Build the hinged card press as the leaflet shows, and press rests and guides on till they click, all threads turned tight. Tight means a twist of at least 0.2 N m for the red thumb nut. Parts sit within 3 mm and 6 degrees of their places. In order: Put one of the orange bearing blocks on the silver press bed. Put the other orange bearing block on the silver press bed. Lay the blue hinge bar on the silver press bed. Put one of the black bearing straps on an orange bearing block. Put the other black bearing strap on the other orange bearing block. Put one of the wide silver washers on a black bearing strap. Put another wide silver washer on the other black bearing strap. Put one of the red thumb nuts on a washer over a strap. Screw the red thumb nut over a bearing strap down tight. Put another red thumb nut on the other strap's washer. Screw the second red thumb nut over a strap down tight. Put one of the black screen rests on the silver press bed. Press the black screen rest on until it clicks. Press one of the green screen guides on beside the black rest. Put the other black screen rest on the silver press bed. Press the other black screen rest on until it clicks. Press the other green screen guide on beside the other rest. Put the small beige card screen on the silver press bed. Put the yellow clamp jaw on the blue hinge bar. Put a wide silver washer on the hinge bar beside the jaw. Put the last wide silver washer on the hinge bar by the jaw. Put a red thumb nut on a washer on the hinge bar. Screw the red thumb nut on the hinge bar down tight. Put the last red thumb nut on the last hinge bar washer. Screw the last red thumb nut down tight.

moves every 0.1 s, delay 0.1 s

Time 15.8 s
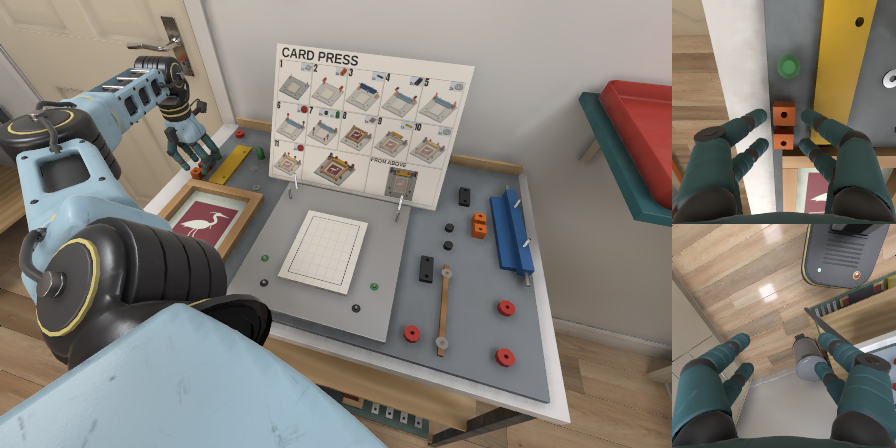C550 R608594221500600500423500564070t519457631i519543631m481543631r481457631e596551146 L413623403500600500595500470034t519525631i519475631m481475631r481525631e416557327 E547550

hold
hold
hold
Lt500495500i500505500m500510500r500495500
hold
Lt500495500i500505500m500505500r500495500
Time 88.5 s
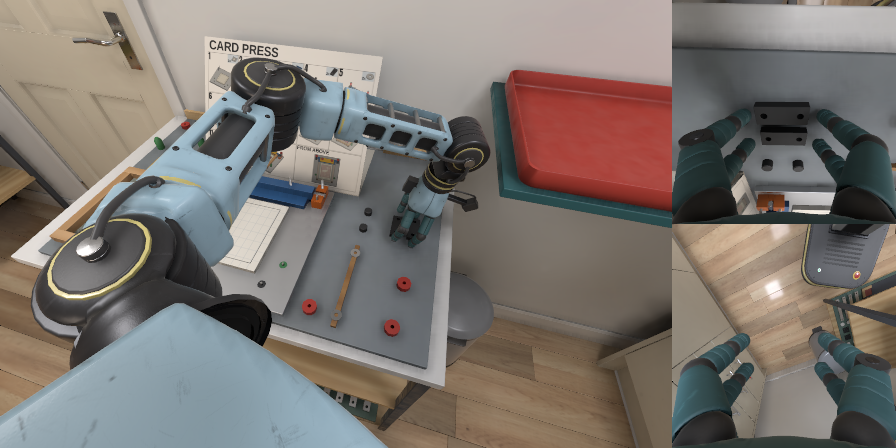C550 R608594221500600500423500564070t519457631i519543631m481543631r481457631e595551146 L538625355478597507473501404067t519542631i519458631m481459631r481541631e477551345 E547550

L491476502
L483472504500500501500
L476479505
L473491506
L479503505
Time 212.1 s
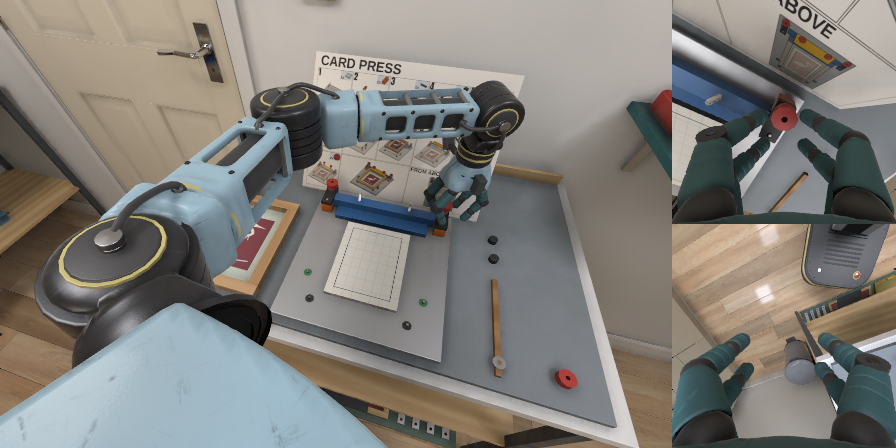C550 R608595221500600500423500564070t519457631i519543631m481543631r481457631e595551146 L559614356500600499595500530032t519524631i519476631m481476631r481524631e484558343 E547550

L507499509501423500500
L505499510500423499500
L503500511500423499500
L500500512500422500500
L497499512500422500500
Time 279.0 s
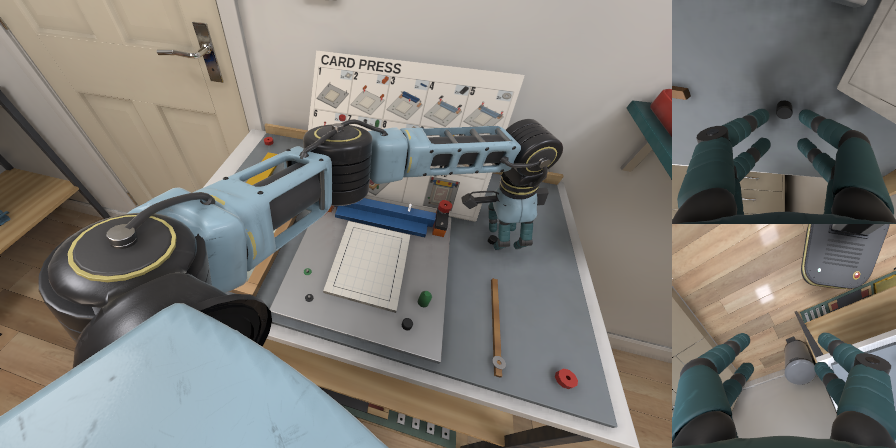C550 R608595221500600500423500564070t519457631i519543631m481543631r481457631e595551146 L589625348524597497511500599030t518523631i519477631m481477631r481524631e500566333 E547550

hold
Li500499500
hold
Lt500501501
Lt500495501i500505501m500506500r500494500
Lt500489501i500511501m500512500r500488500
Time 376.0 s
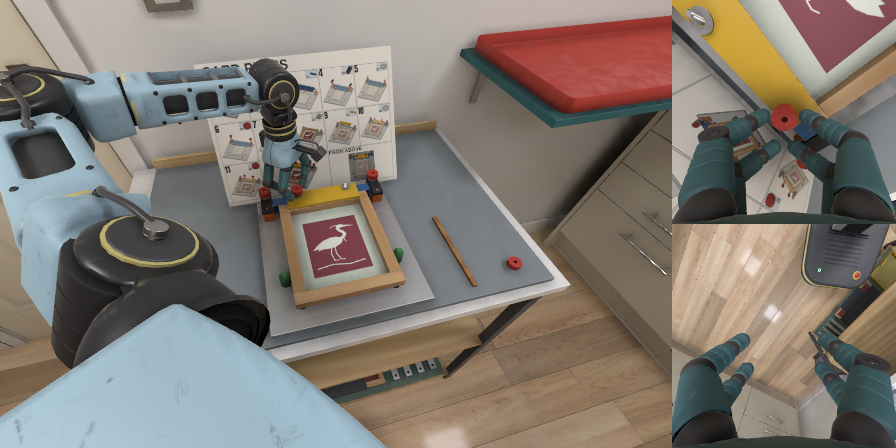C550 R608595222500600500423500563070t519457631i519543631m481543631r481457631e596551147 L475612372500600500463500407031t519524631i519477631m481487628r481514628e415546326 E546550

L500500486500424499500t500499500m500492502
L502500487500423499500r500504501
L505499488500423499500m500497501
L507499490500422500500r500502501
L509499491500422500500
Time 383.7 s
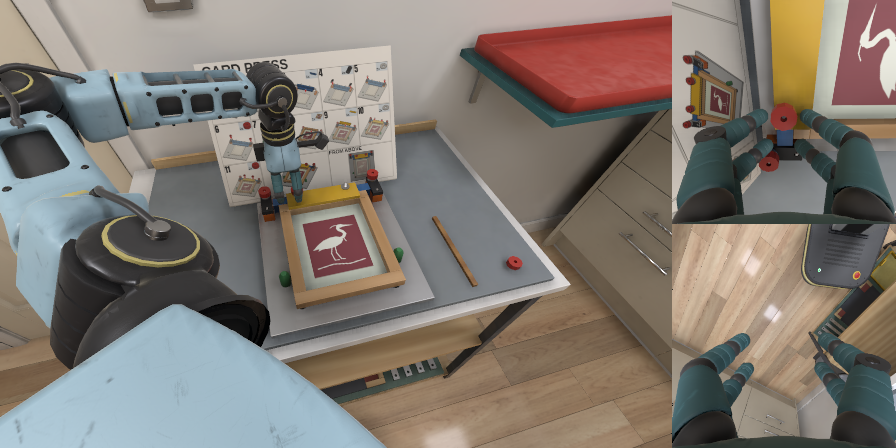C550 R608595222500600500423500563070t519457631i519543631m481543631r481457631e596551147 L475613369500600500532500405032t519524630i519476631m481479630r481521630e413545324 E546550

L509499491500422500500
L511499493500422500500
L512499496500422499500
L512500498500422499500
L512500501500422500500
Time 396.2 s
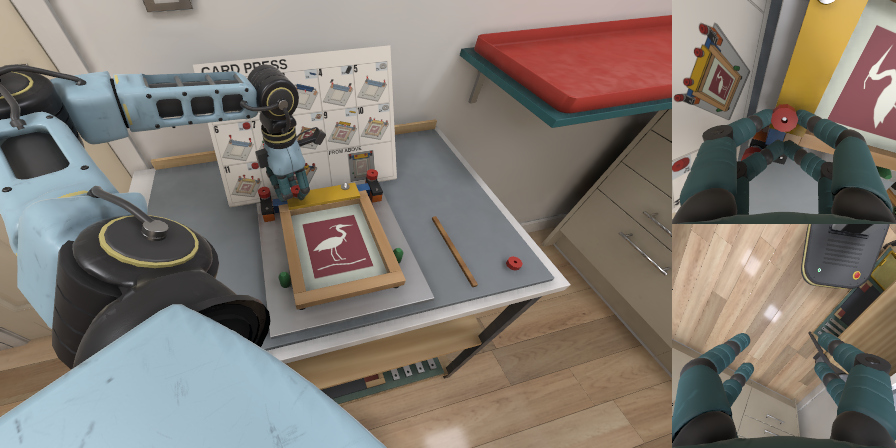C550 R608595222500600500423500563070t519457631i519543631m481543631r481457631e596551146 L475613368500600500532500405018t518518630i519483630m481495627r481505626e413545324 E546550

L499499511501578500500
L501499511501578500500
L503499510501574500500
L503499507500555501500
hold
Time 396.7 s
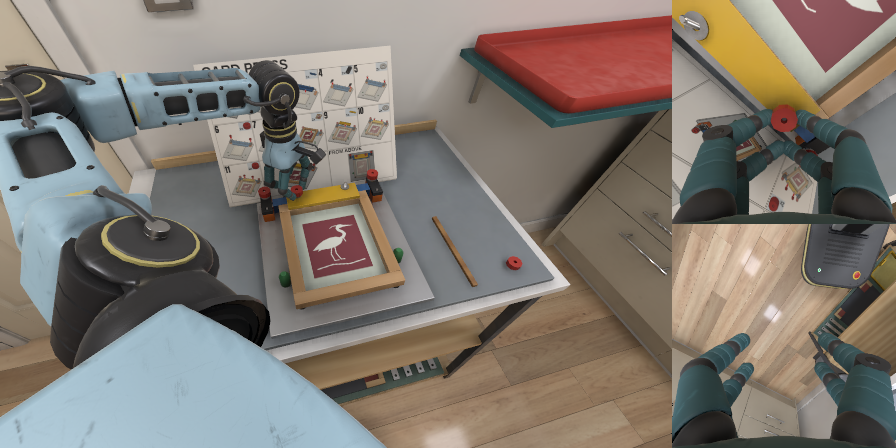C550 R608595222500600500423500563070t519457631i519543631m481543631r481457631e596551147 L475613373500600500438500422018t518518630i519483630m481495627r481505626e415547327 E546550

hold
hold
hold
hold
L499499499500497500500t500484493i500526487m500516491r500484491
L499499498500492500500t500494498i500509497m500505497r500494497
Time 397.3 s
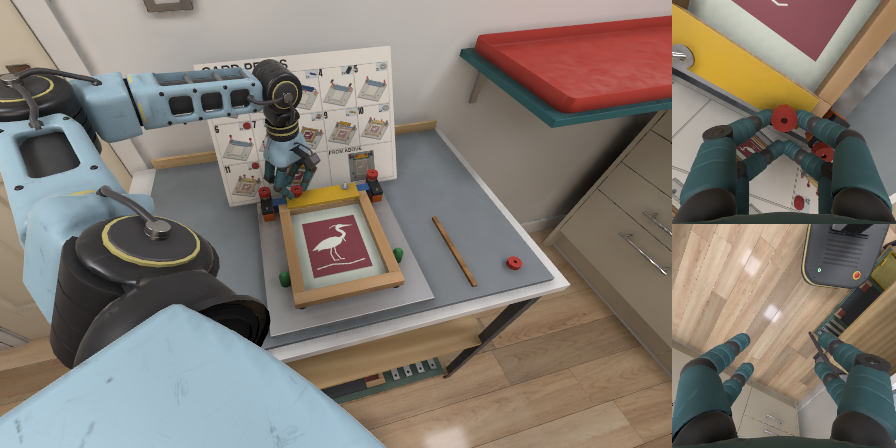C550 R608595222500600500423500563070t519457631i519543631m481543631r481457631e596551147 L476613373500600500429500429018t518518630i519483630m481495627r481505626e416547327 E546550

L497499496500479500500t500501500i500499500m500499500r500501500
L496499494500465500500t500503500i500497500m500497500r500503500
L495499492500448500500t500504500i500496500m500496500r500505500
L496499489500435499500i500497500
L497499488500428499500t500501500
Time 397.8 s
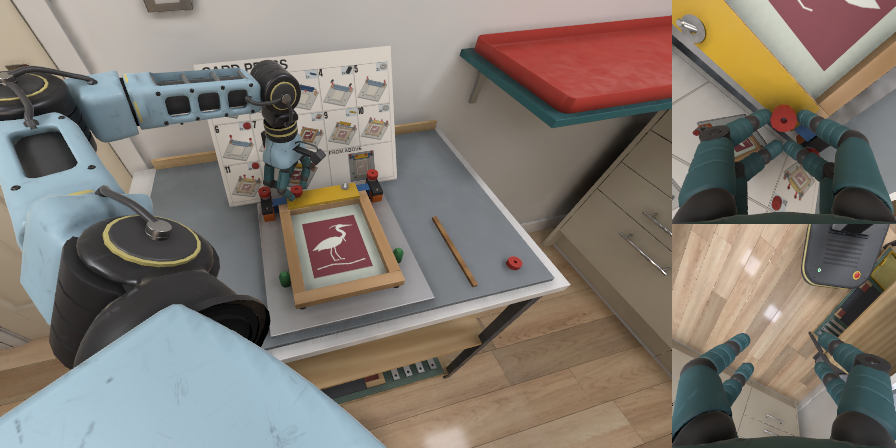C550 R608595222500600500423500563070t519457631i519543631m481543631r481457631e596551147 L475613372500600500455500411026t518521630i519479631m481491627r481508627e415546326 E546550

L500499487500424499500m500493502r500507502e494498494
L502499487500423500500t500500501i500499500m500490503r500510503
L505499488500422500500t500501501m500489503r500511503
L507499489500422500500i500499500
L509500491500422500500m500495501r500505501
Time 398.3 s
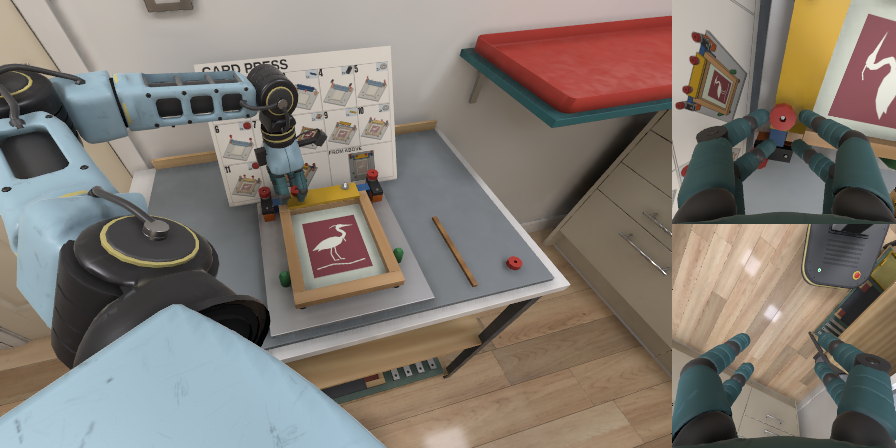C550 R608595222500600500423500563070t519457631i519543631m481543631r481457631e596551147 L475613368500600500552500415030t518523631i519477631m481482630r481518629e413545324 E546550

L511500493500422500500m500497501r500503501
L512500496500422500500
L512499499500422500500
L511499501500422500500m500499500
L511499503500422500500
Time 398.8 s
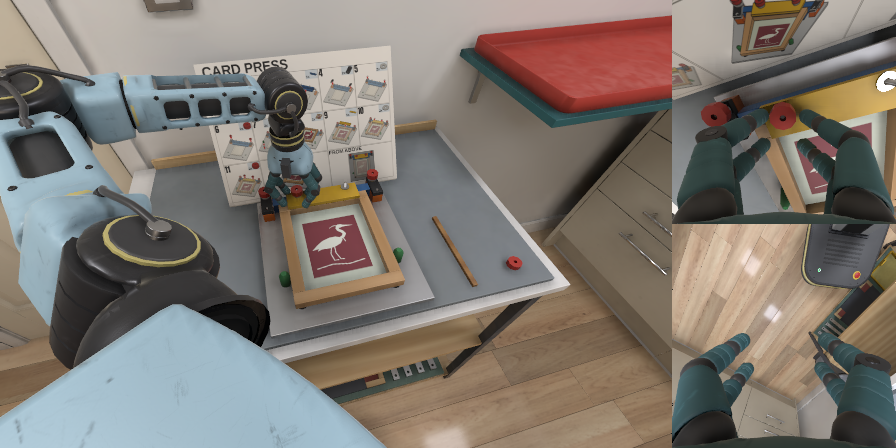C550 R608595222500600500423500563070t519457631i519543631m481543631r481457631e596551147 L479613365500600500600500503031t518523631i519476631m481477631r481523631e415546326 E546550

L510499506500422500500r500501500
L508500508501423500500
L506499510501423500500
L504500511501422500500
L502499511500422499500
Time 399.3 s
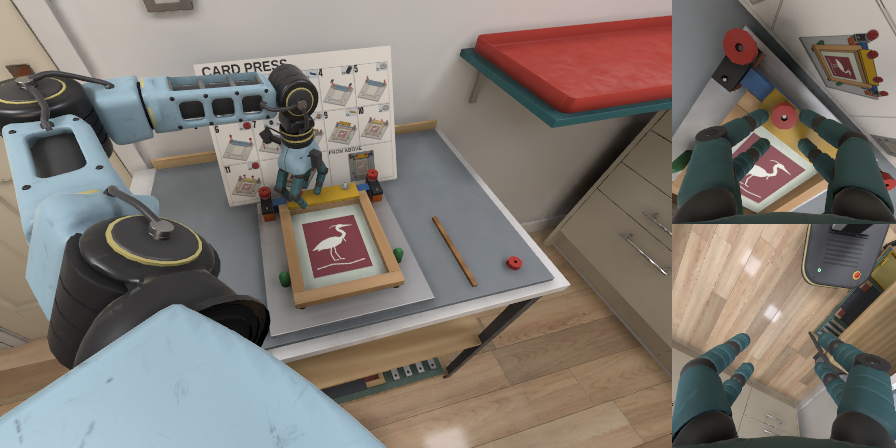C550 R608595222500600500423500563070t519457631i519543631m481543631r481457631e596551147 L483613368500600500537500593031t518523631i519476631m481476631r481524631e418549330 E546550

L499500511500422499500
L496500510500422500500
L493499510500422500500
L492499509500422500500
L490499507500423500500
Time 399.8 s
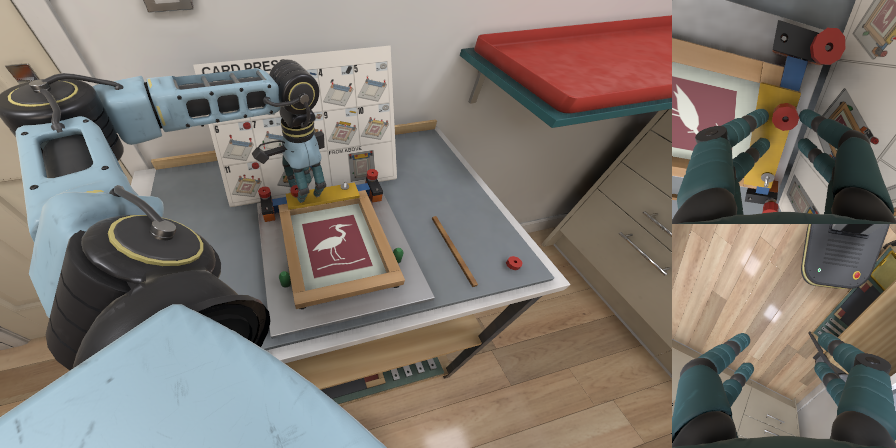C550 R608595222500600500423500563070t519457631i519543631m481543631r481457631e596551147 L483613373500600500445500584031t518523631i519476631m481476631r481524631e419550330 E546550

L489499505500423500500
L487500502500422500500
L488500500500426500500
L491500499500446500500e495497496
L494499498500469500500e497499498
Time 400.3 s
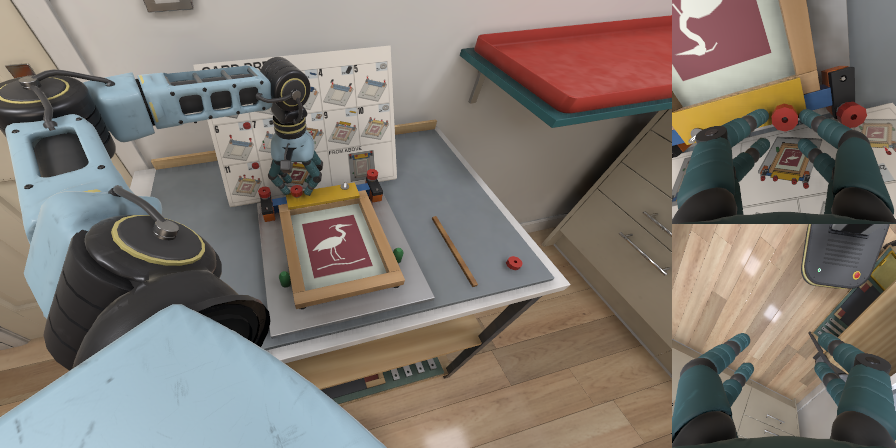C550 R608595222500600500423500563070t519457631i519543631m481543631r481457631e596551147 L479613375500600500400500494031t518523631i519476631m481476631r481524631e418549329 E546550

Le498502499
L499499499
hold
hold
hold
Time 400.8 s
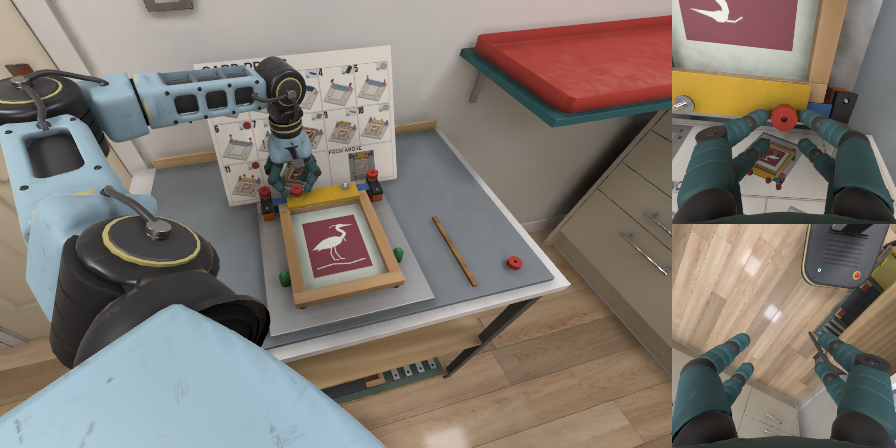C550 R608595222500600500423500563070t519457631i519543631m481543631r481457631e596551147 L477613375500600500405500468031t518523631i519476631m481476631r481524631e417548328 E546550

L500499499500503500500t500494500i500506500m500505500r500495500
L501499499500508500500t500496499i500505499m500504499r500496499
L503499500501521500500t500486495i500521493m500521493r500479493
L506499500501535500500t500501500i500499500m500504500r500496500
L508499499501552500500i500498501m500501502r500499502
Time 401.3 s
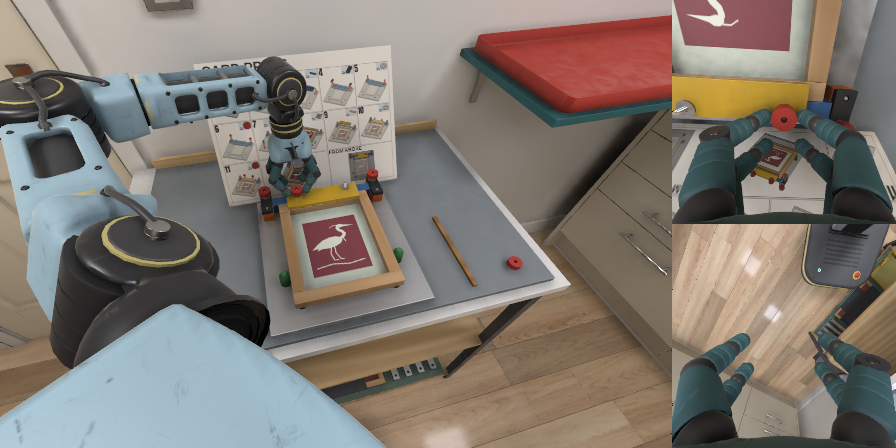C550 R608595222500600500423500563070t519457631i519543631m481543631r481457631e596551147 L478613375500600500403500475022t518519630i519481630m481483629r481517629e417549329 E546550

L510499498500564500500m500498503r500502503
L511500496500572500500t500491497i500514495m500510496r500490496
L511500494500576500500t500477490i500534483m500530483r500470483
L509500491500577500500t500468482i500545468m500540468r500460468
L507499489500578500500t500468481i500544467m500533472r500467472
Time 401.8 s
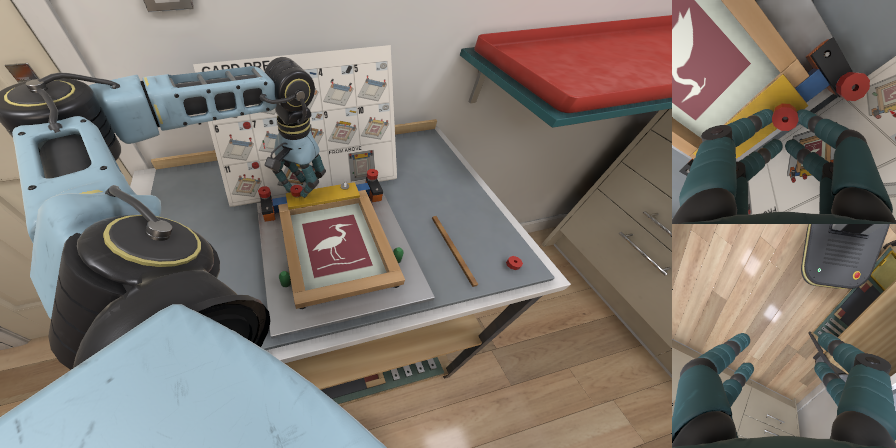C550 R608595222500600500423500563070t519457631i519543631m481543631r481457631e596551147 L482613374500600500416500555019t519519630i519483630m481494627r481506627e419550330 E546550

L505499488500578500500t500468482r500467473
L503499487500578500500m500533473
L501499486500577500500i500544467
L498499487501577500500
L496499487501578500500
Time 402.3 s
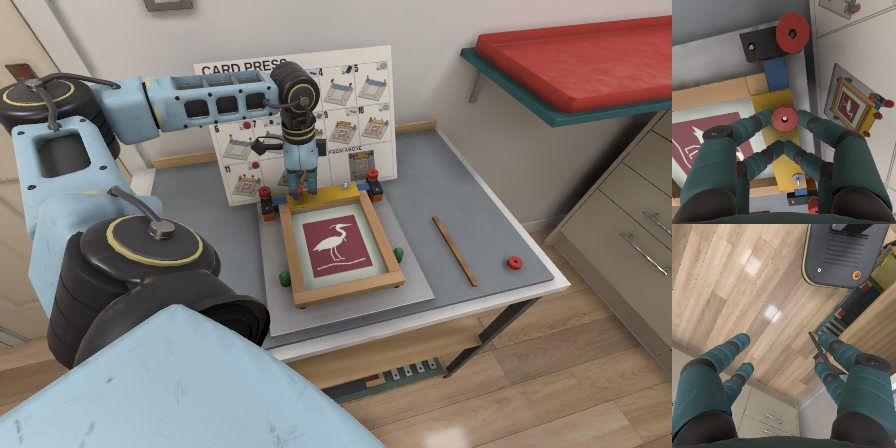C550 R608595222500600500423500563070t519457631i519543631m481543631r481457631e596551147 L484613370500600500506500600018t519518629i519484630m481495626r481505626e419550330 E546550

L493499488500578500500
L491499490500578500500
L490499492500578500500e491494492
L488499495500578500500e492496492
L488499497500578500500
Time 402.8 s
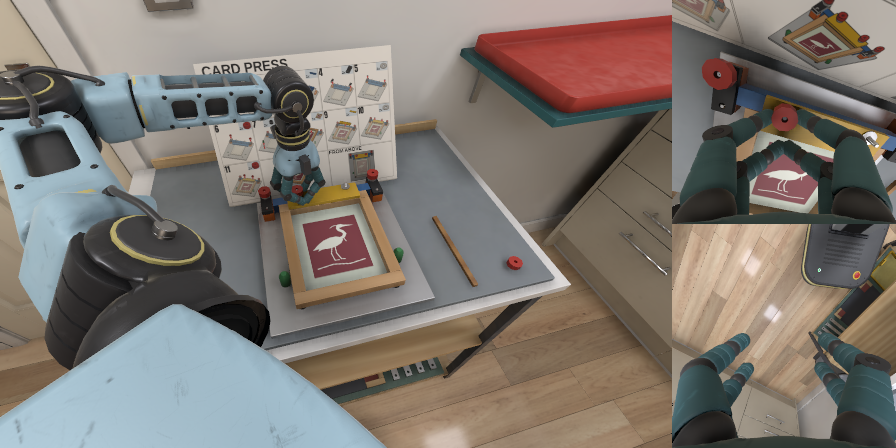C550 R608595222500600500423500563070t519457631i519543631m481543631r481457631e596551147 L480613366500600500594500534018t519518629i519483630m481495627r481505626e415546326 E546550

L487499499500578500500
L488499502500576500500
L490499503500568500500
L492499504501558500500
L494499504501550500500
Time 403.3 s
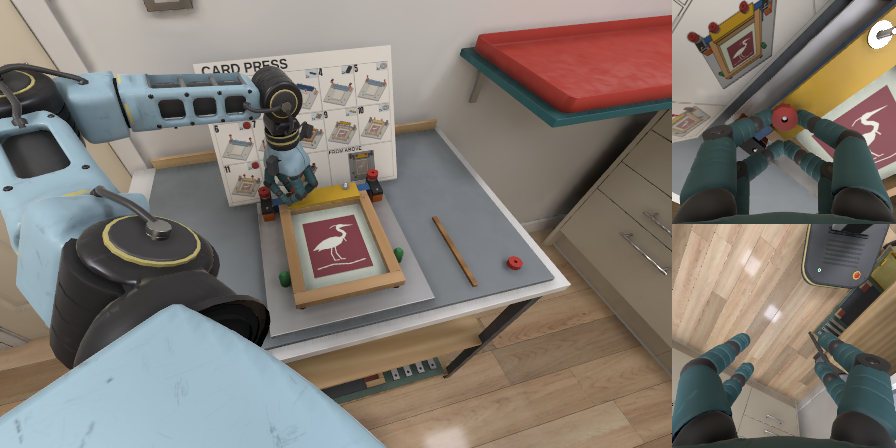C550 R608595222500600500423500563070t519457631i519543631m481543631r481457631e596551147 L476613366500600500584500445018t519517629i519483630m481495627r481505626e414545324 E546550

L495499504500546500500
L496499504500545500500
L497499505500545500500
L498499505500545500500
L498499505500544500500
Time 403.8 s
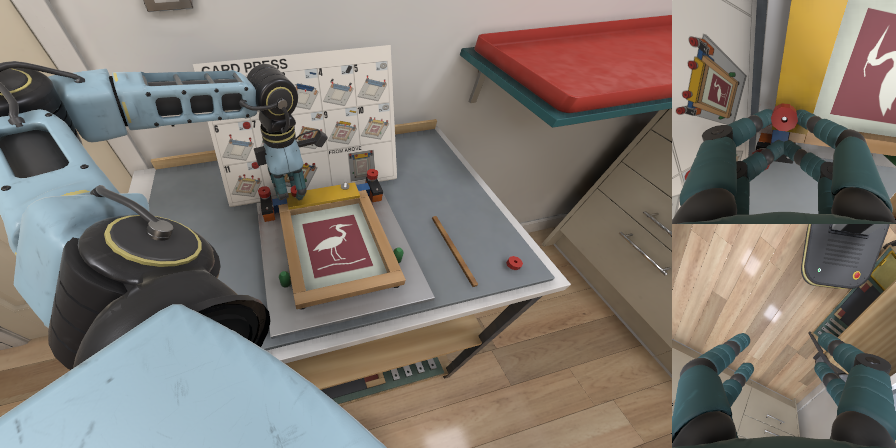C550 R608595222500600500423500563070t519457631i519543631m481543631r481457631e596551147 L475613368500600500533500406018t519517629i519483630m481495627r481505626e413544324 E546550

L499499505500544500500
L500499506500544500500
L501499506500545500500
L502499506500545500500
L503499505500545500500
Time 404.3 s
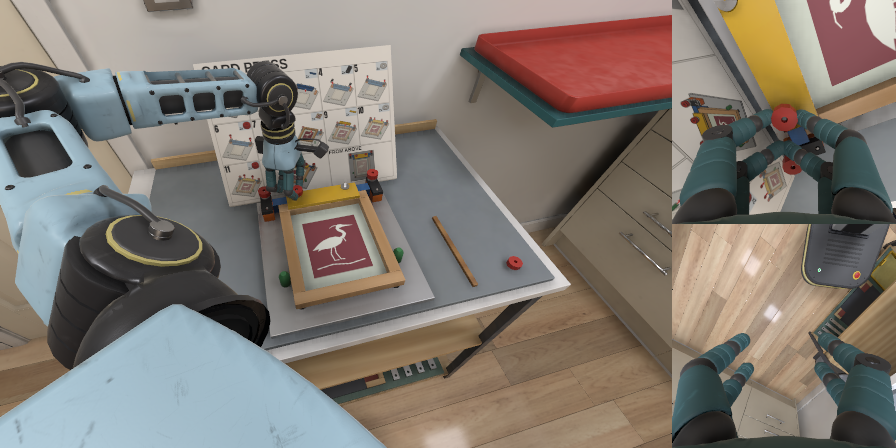C550 R608595222500600500423500563070t519457631i519543631m481543631r481457631e596551147 L474613371500600500474500403018t519517629i519483630m481495627r481505626e414545325 E546550

L503499504500542500500
L502499503500531500500
hold
hold
L500499499500503501500
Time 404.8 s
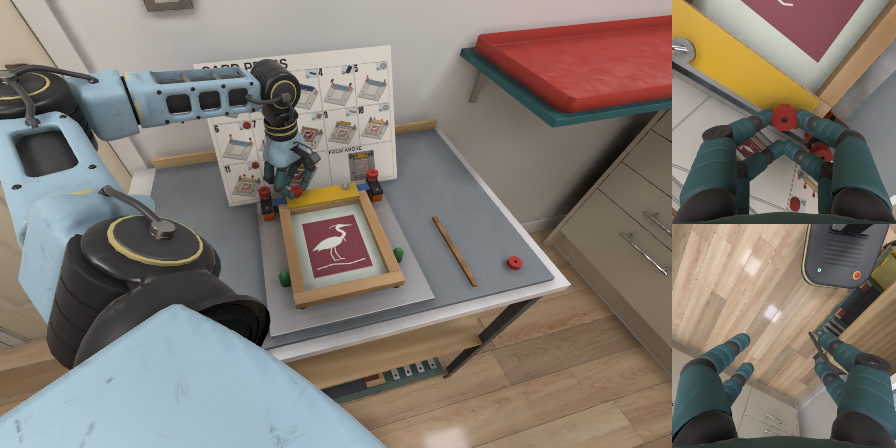C550 R608595222500600500423500563070t519457631i519543631m481543631r481457631e596551147 L476613373501600500431500427018t519517629i519483630m481495627r481505626e415546327 E546550

hold
hold
L500499499500501500500t499469483i501545466
hold
hold
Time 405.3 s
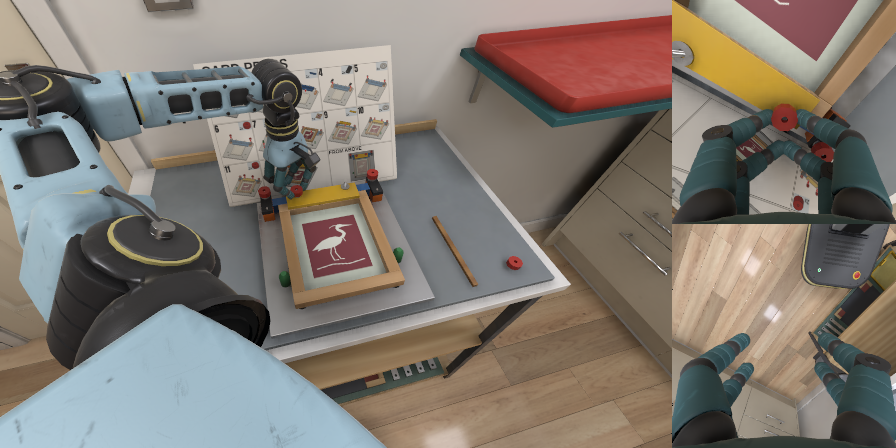C550 R608595222500600500423500563070t519457631i519543631m481543631r481457631e596551147 L476613373500600500430500429018t519518629i519483630m481495627r481505626e416547327 E546550

L499499498500497500500t500480491i501531483m500522485r500478485
L498499498500492500500t500497499i500506498m500504498r500496498
L497499496500479500500t500502500i500498500m500498500r500502500
L496499494500465500500t500504500i500496500m500497500r500503500
L496499492500450500500t500504500i500496500m500496500r500504500e494499495
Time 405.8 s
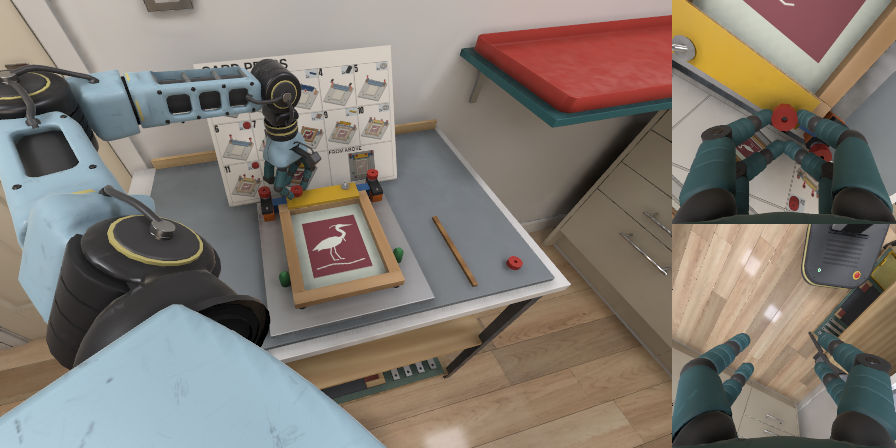C550 R608595222500600500423500563070t519457631i519543631m481543631r481457631e596551147 L475613373500600500436500423021t519519630i519481630m481494627r481506627e415546327 E546550

L496499490500440500500
L498499489500434500500t500499500i500499500m500497501r500503501
L500499487500431500500t500499500i500499500m500490502r500510502
L502499488500429500500t500500501i500499500m500489503r500511503
L504499488500429500500t500502501i500498500m500489503r500511503
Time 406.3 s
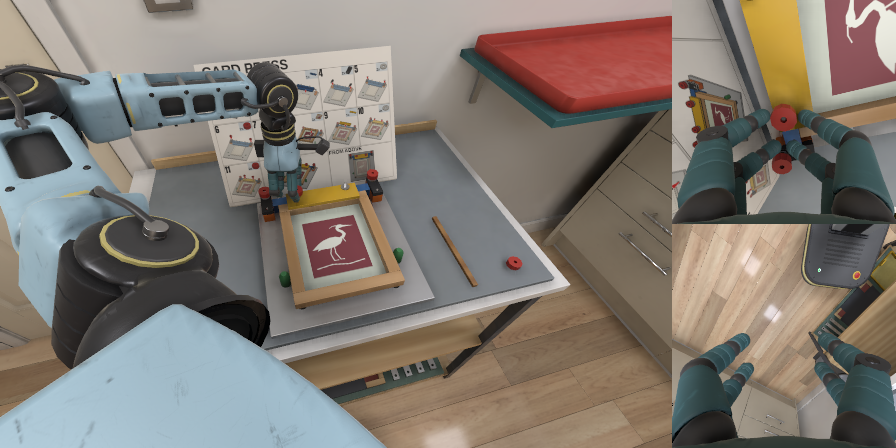C550 R608595222500600500423500563070t519457631i519543631m481543631r481457631e596551147 L474613370500600500508500400027t519522630i519478630m481488628r481512628e414545325 E546550

L506499490500429499500t500502501m500493502
L507499491500429499500r500504501
L509499493500429499500
L509499494500432500500m500498500
L507500496500450500500r500501500
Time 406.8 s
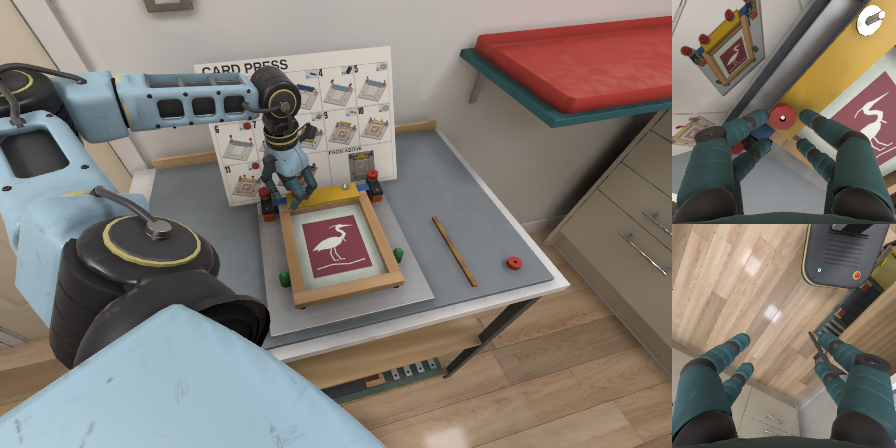C550 R608595222500600500423500563070t519457631i519543631m481543631r481457631e596551147 L477613366500600500587500450031t519524631i519476631m481477631r481523631e413545325 E546550

hold
hold
L500499499500496500500
hold
hold
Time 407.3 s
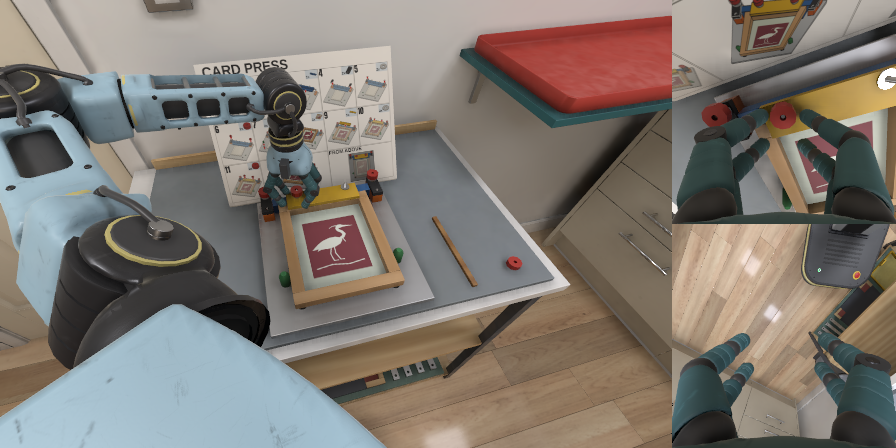C550 R608595222500600500423500563070t519457631i519543631m481543631r481457631e596551147 L479613365500600500600500491031t519524631i519476631m481476631r481523631e414545325 E546550

hold
L499499499500503500500t500495500i500505500m500505500r500495500
L498499499500508500500t500496500i500503500m500504500r500497500
L496499500500521500500t500491497i500514496m500514496r500486496
L494500501500534500500t500480491i500530486m500530486r500470486
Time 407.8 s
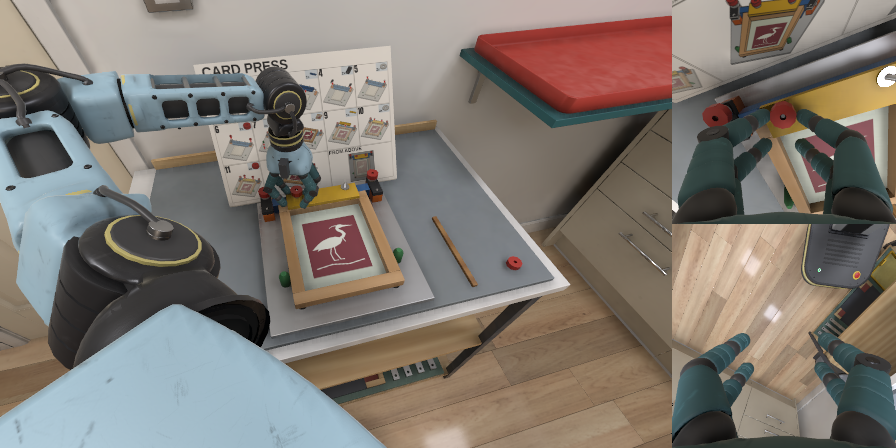C550 R608595222500600500423500563070t519457631i519543631m481543631r481457631e596551147 L478613365500600500599500484023t519519630i519479630m481481630r481518630e414545325 E546550

L493500502500541500500t500473485i500541474m500539475r500461475
L494499503501543500500t500475487i500539476m500529481r500472481e498501498
L494499504501543500500t500473485i500542471m500527480r500474480
L495499504500542500500t499472484i500543469m500528478r500472478
L495499504500542500500
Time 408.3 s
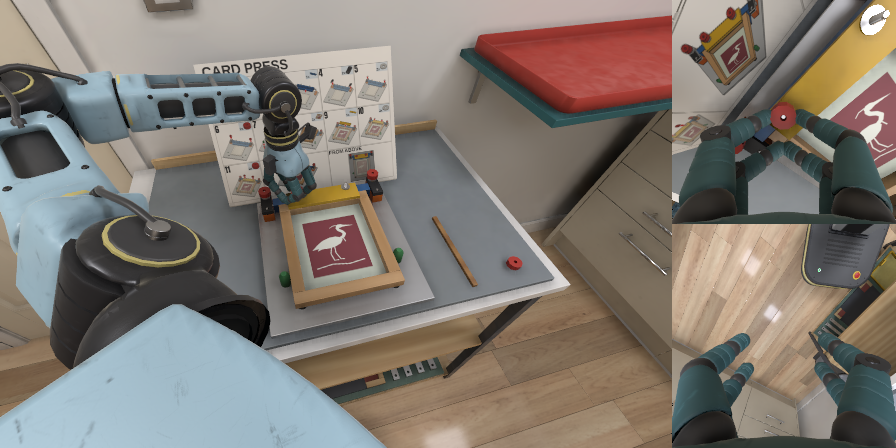C550 R608595222500600500423500563070t519457631i519543631m481543631r481457631e596551147 L476613366500600500579500438018t519516629i519482630m481495625r481505625e413545324 E546550

L496499504500541500500
L497499503500534500500
L497499502500526500500
L498499501500519500500
L498499501500516500500
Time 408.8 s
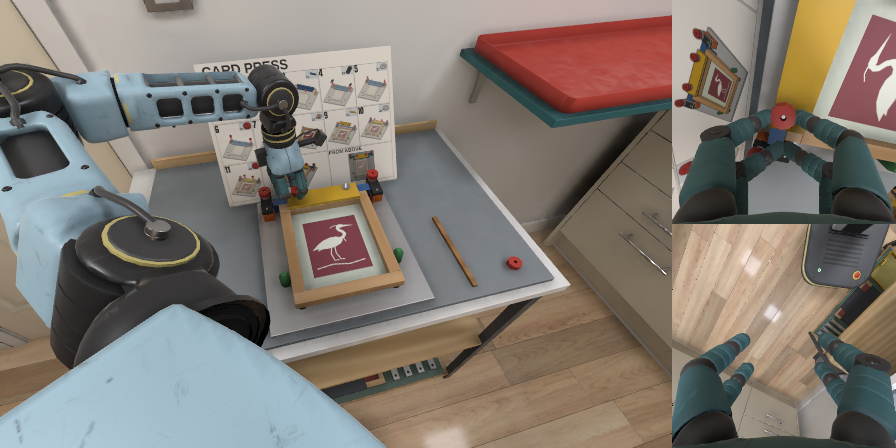C550 R608595222500600500423500563070t519457631i519543631m481543631r481457631e596551147 L475613368500600500541500409017t519516629i519482630m481495625r481505625e413545324 E546550

L500499499500499500500
L500499498500495500500
hold
hold
hold
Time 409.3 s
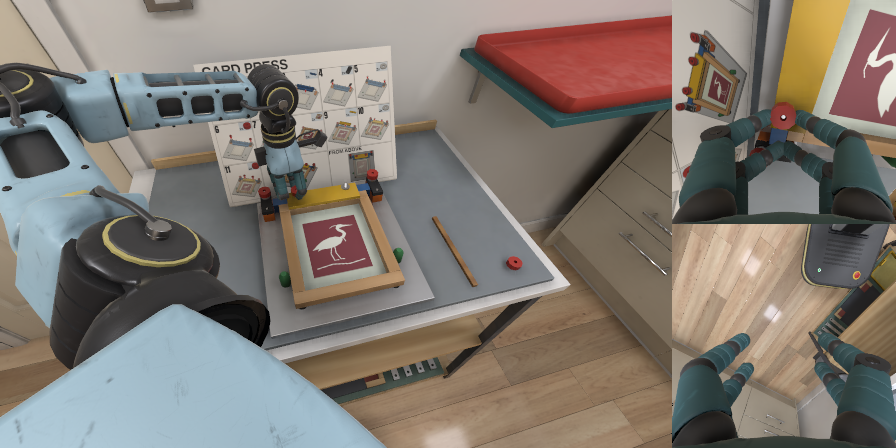C550 R608595222500600500423500563070t519457631i519543631m481543631r481457631e596551147 L475613368499600500541500409017t519516629i519482630m481495625r481505625e413545324 E546550

L500497499t500475487i500540473m500526481r500475481
L500495499t500488495i500521491m500513493r500488493
L500491499t500501500i500499500m500499500r500501500
L502487498t500502500i500497500m500498500r500502500
L511480495500499500500t500504500i500496500m500496500r500504500
L522477490500497500500t500507501i500494500m500489503r500512503
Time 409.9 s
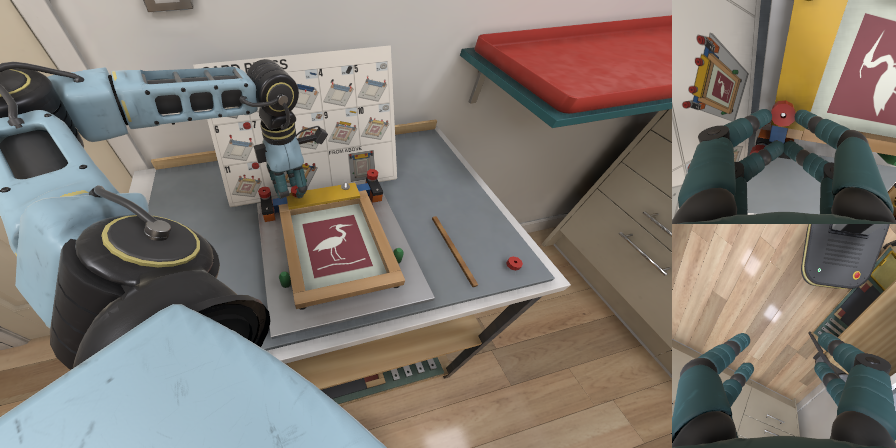C550 R608595222500600500423500563070t519457631i519543631m481543631r481457631e596551147 L475611368499600500541500409023t519518629i519479630m481493626r481507625e413545324 E546550

L539480485500495500500t500506501m500486504r500515504
L552486480500494500500t500504501m500486504r500514504
L561492477500493500500t500502501i500498501m500490503r500510503
L565496475500492499500m500494502r500506502
L567498475500492499500t500501501m500496501
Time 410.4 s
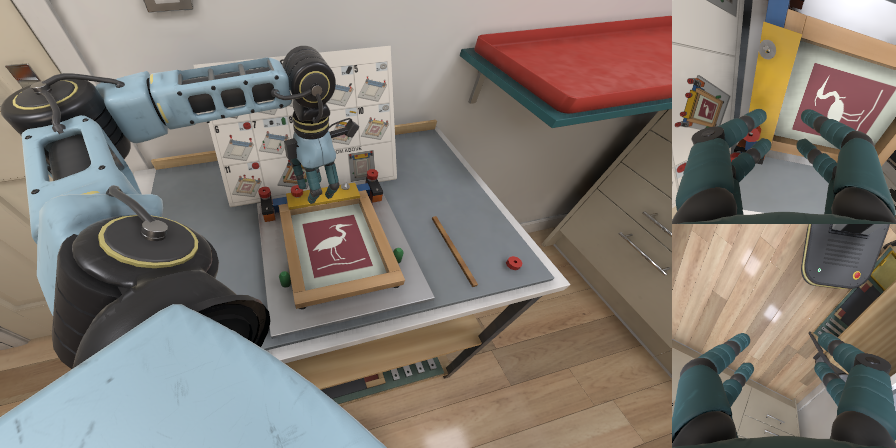C550 R608595222500600500423500563070t519457631i519543631m481543631r481457631e596551147 L495604361499600500549500413036t519526630i519474631m481476631r481524630e424554334 E546550

L567499475500492499500r500502501
L567499475500492499500e561526524
L567499474500492499500e563523519
L567498474501492499500
L567499474501492499500
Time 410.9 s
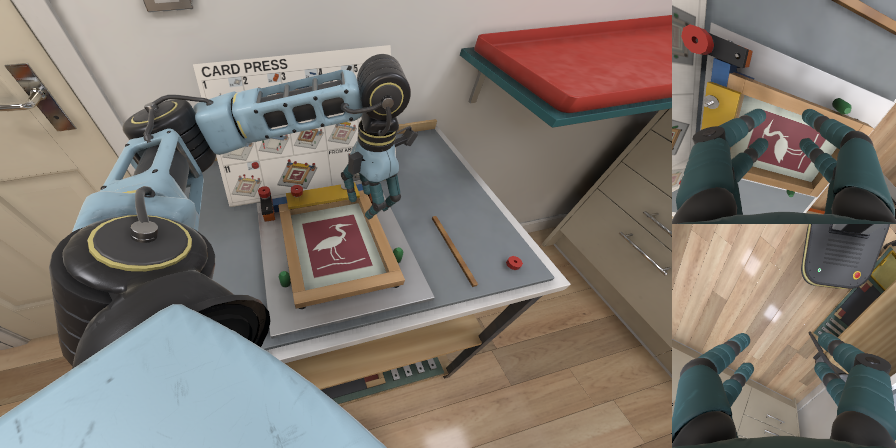C550 R608595222500600500423500563070t519457631i519543631m481543631r481457631e596551147 L519604352500600500557500418036t519526631i519473631m481474631r481526631e442563342 E546550

L567499474501492499500e568507506
L567499474500492499500e567500502
L567499475500492499500
L566499475500492499500e566493493
L566499475501492499500e566490488
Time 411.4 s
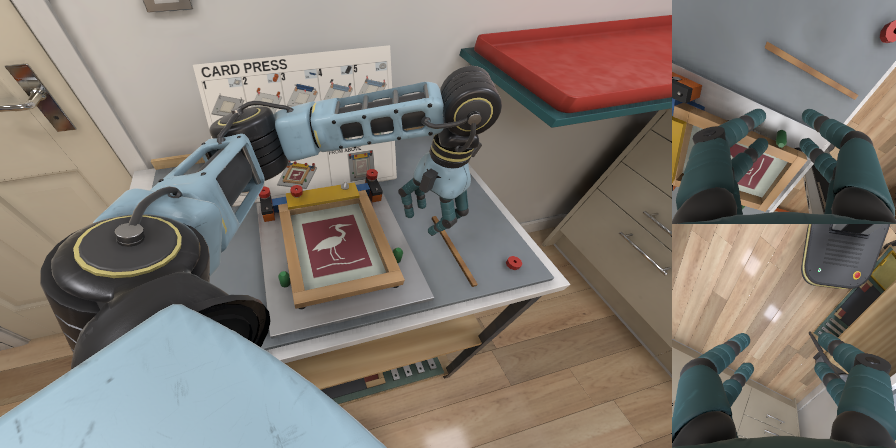C550 R608595222500600500423500563070t519457631i519543631m481543631r481457631e596551147 L545604343499600500566500425036t519526631i519473631m481474631r481526631e468566344 E546550

L566499475501492499500e565488483
L566500475501492499500
L566503476500492499500
L562513477500492499500
L556524480500493498500
